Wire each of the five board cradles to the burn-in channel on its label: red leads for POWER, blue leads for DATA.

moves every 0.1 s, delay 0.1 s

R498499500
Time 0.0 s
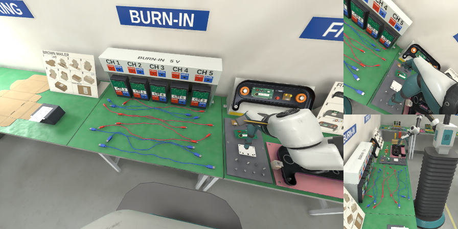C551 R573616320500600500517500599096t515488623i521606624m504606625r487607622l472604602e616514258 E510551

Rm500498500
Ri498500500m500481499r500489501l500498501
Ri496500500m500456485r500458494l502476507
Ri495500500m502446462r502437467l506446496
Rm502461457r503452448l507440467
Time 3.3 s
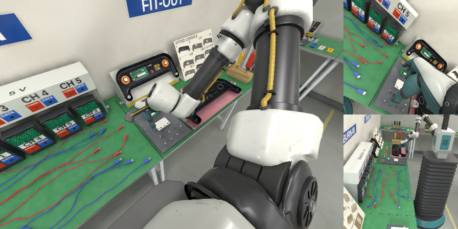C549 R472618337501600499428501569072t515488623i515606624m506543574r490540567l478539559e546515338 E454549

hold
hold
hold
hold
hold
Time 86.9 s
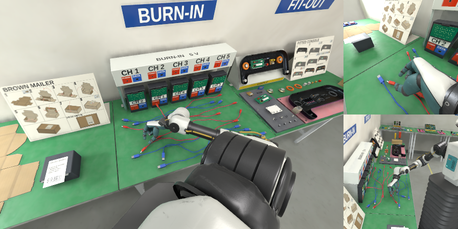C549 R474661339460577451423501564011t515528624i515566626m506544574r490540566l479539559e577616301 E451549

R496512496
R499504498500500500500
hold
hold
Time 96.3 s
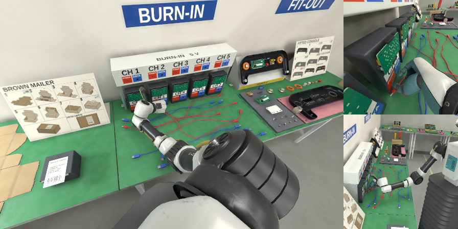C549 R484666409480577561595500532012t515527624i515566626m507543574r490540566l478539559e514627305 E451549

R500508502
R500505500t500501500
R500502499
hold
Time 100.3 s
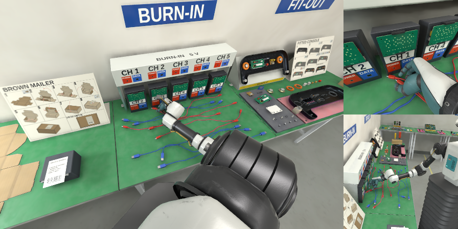C549 R486666403437577512519500598012t515528624i515566626m507543574r490540566l478539559e557624305 E451549

R500497500500478500500
R499497500500483500500
R499497499500488500500
R499498499
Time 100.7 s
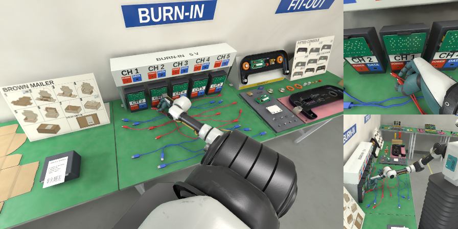C549 R486666403436576497494500600012t515528624i515566626m507543574r490540566l478539559e561619311 E451549

R500498499500497500500
hold
R500498499500500500500
hold
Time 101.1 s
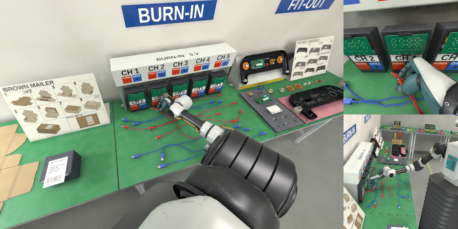C549 R486665403436576495492500600012t515528624i515566626m507543574r490540566l478539559e561618312 E451549

hold
hold
R499498499500504500500
R499497498500510500500
R499497498500516500500
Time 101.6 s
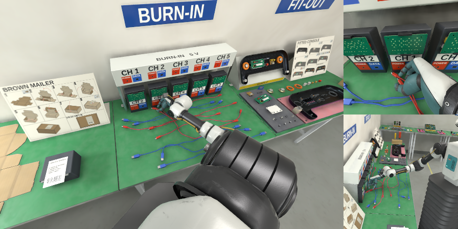C549 R486665403436576497496500600012t515528624i515566626m507543574r490540566l478539559e561620310 E451549

R499496498500520500500
R498496498500523500500
R497496498500525500500
R497496498500526500500
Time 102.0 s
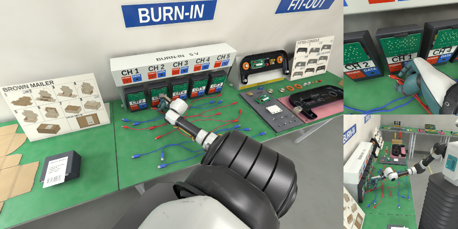C549 R486665403437577515523500597012t515528624i515566626m507543574r490540566l478539559e555625304 E451549

R497496499501526500500
R498496499501526500500
R498496499500526500500
R497496499500526500500
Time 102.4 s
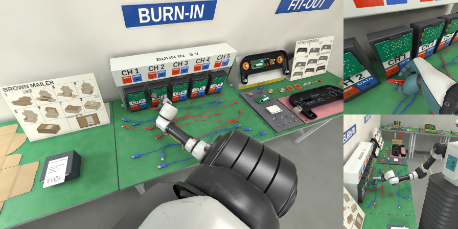C549 R485664404446576536556500583012t515528624i515566626m507543574r490540566l478539559e543630300 E451549

R497497499500527500500
R496497499500526499500
R496497500500526499500
R496497500500523500500
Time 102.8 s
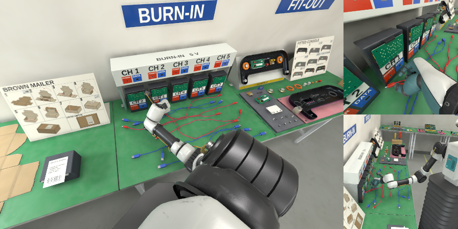C549 R485663404463577552581500558012t515528624i515566626m507543574r490540566l478539559e527631299 E451549

R497497500500520500500
R498497500500516500500
R499497500500512500500
hold
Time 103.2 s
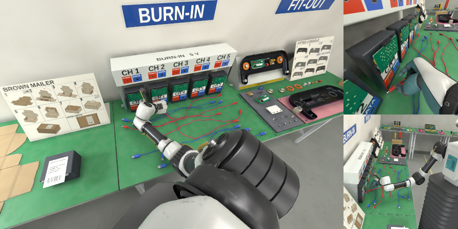C549 R485662405478576560594500535012t515528624i515566626m507543574r490540566l478539559e517629302 E451549

R500498499
hold
R500498499500500500500
hold
R499500501
R498502504
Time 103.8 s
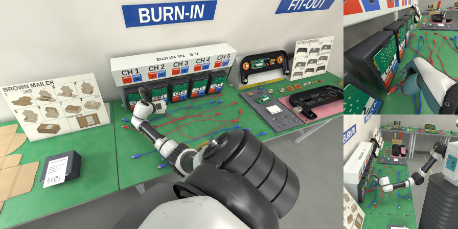C549 R485662405480577561595500532012t515528624i515566626m507543574r490540566l478539559e516629302 E451549

R497505507
R497508509
R497510508
R498509506
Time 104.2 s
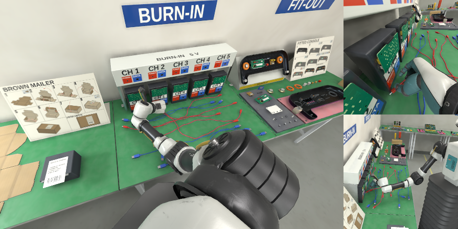C549 R484666408480577561595500532012t515528624i515566626m507543574r490540566l478539559e513627305 E451549

R499508503
R500506501
R500503499
hold
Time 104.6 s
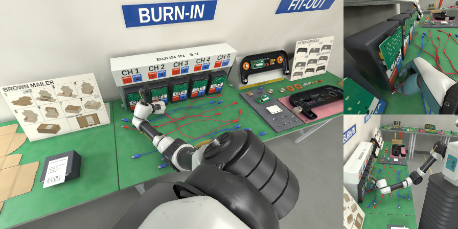C549 R483669410479576561595500532011t516528624i515566626m507543574r490540566l478539559e512626306 E451549

Rt499500500
hold
Rt498500500
hold
R501500497t497500500
R502500495
R503500492
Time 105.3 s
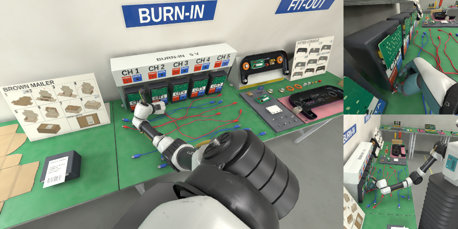C549 R483669410479576561595500532011t516529624i515566626m507543574r490540566l478539559e513626306 E451549

R504500489
R504500486t496499501
R505500485
R504500486t496499500
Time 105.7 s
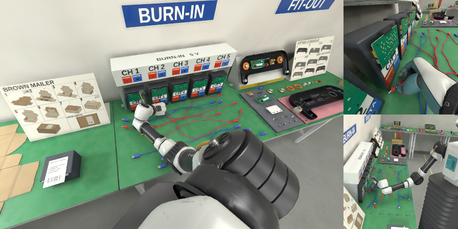C549 R484669406479576561595500532011t515528625i515566626m507543574r490540566l478539559e516629302 E451549

R503499490t500500499
R501498494t502500500
Rt502500500
hold
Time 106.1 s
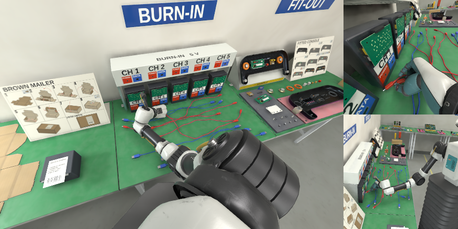C549 R486669403480577561595500532012t514528625i515566626m507543574r490540566l478539559e517630300 E451549

hold
R500495499
R500493499
R500493498500498500500
R501495498500495500500
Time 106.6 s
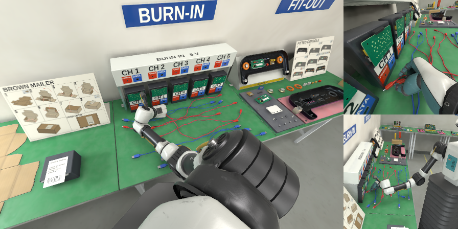C549 R485668403479577561595500532011t515528625i515566626m507543574r490540566l478539559e517630300 E451549

R501497498500490500500
R502497499500485500500
R502497499500480500500
R503496499500476500500
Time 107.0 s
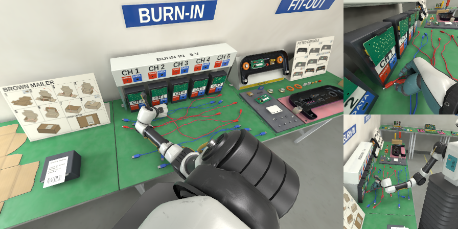C549 R486668403470577557589500546011t515528625i515566626m507543574r490540566l478539559e526632298 E451549

R502496498500474500500
R502495498500473500500
R501495499501473500500
R501496499501473500500
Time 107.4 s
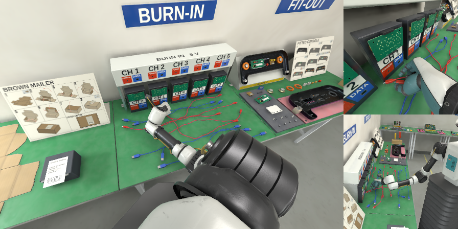C549 R485667402453577543567500574011t515528625i515566626m507543574r490540566l478539559e541632298 E451549

R501497499500473500500
R501497499500473500500
R501497500500476500500
R500497499500479500500
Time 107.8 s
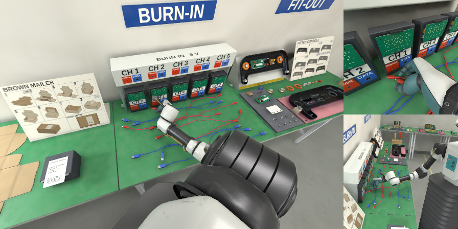C549 R485666401440577523536500593011t515528625i515566626m507543574r490540566l478539559e553627302 E451549

R500497499500484500500
R500497499500488501500
R500498499
hold
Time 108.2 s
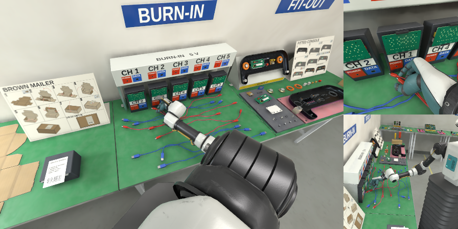C549 R485666401436576510516500599011t515528625i515566626m507543574r490540566l478539559e558624305 E451549

hold
R499497499500504499500
R499497499500509499500
R498496500500515500500
